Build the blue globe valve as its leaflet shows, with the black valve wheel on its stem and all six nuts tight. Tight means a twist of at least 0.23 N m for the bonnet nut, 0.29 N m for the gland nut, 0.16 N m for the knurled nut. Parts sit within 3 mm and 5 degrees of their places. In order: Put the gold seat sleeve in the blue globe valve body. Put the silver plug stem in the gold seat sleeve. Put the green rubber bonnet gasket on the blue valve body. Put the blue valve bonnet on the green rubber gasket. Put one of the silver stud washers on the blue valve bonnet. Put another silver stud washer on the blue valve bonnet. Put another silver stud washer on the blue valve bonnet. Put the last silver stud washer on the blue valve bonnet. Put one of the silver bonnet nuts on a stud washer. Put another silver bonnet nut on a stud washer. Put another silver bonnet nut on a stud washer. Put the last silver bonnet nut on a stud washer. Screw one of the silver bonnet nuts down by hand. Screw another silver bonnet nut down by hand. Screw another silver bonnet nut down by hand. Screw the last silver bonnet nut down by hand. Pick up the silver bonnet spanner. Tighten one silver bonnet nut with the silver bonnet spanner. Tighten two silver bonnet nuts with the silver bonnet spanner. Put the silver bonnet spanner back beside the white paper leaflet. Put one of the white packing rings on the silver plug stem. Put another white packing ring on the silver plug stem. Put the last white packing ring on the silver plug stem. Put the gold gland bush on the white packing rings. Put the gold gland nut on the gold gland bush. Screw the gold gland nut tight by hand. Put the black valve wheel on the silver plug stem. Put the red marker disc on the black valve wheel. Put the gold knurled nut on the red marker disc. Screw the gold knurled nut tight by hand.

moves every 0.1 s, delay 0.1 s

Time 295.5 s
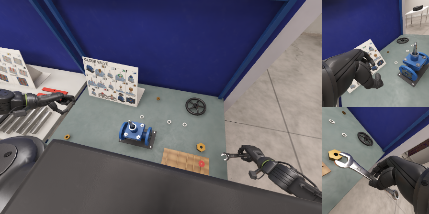C559 R602660275500600503503497600012t511525605i519549606m505550604r492536547l482535543e619568195 L396618320538592491447514416015t514480590i514441592m506464562r492466555l482467550e372544244 E512559

B506540500
B507546500
B508552499
B509556499
B509560500
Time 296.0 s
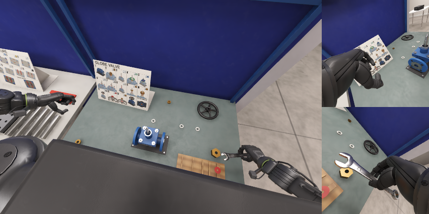C559 R602659275500600503503497600012t511525605i519549606m505550604r492536547l482535543e623568194 L397618320539592491447514416015t514480590i514441592m506464562r492466555l482467550e375544243 E513559

B509562500
B510564500
B510563500
B510562500
B509559499
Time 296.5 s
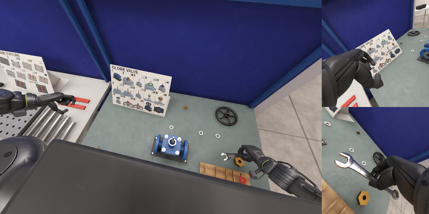C559 R603659274500600503503497600012t511525605i519549606m505550604r492536547l482535543e624568194 L397618320539592491447514416015t514480590i514441592m506464562r492466555l482467550e377543242 E513559

B508556499
B508551500
B507545500
B506538500
B504531500
